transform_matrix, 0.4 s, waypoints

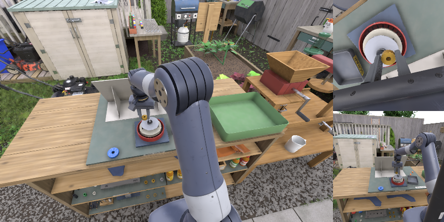R 543 135 154, 0 0 -100, 23 97 0, 29. Base. Camera 21 136 690, 70 -15 -70, -22 -98 0
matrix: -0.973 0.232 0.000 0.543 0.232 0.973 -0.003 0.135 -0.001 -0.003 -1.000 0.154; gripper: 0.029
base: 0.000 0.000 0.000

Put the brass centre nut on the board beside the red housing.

matrix: -0.735 0.678 0.001 0.536 0.678 0.735 0.001 0.183 0.000 0.001 -1.000 0.126; gripper: 0.000
